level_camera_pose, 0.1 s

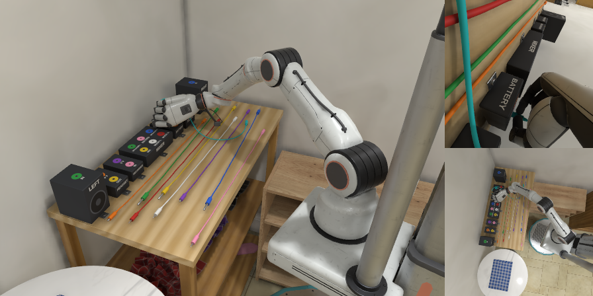R -265 719 1320, -77 36 53, -56 0 -83, 0, tips 25 52 155, 26 78 157, 9 64 89, -14 62 79, -31 59 72. Base. Camera 1620, 0 55 84, 100 -1 0
R434680580423536553444500417000t500500500i500500500m500500500r500500500l500500500 B500500500

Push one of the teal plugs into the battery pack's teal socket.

Rt499498500i499502500r499500500l501500500
